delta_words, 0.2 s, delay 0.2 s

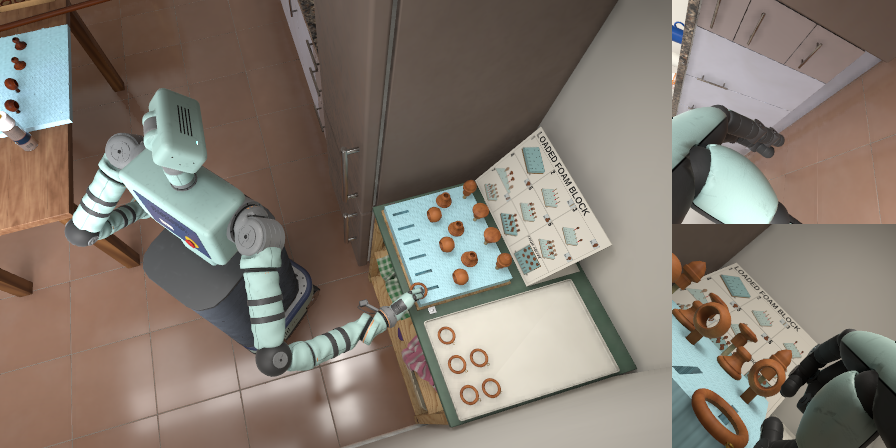R 207 1295 349, 61 71 35, 61 -71 36, 11, tips 14 23 91, 15 56 92, 5 37 62. L -702 1523 835, -14 94 31, -62 16 -77, 81, tips 13 10 103, 18 -89 104, 3 -90 105. Base. Camera 2216, -3 91 42, 100 3 0

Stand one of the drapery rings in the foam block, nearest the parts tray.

R left 2 down 16 near 9 tipaway 5 ccw 24 tipright 5 open 1t500499500i500500500m500500500 L right 1 away 1 tipaway 0
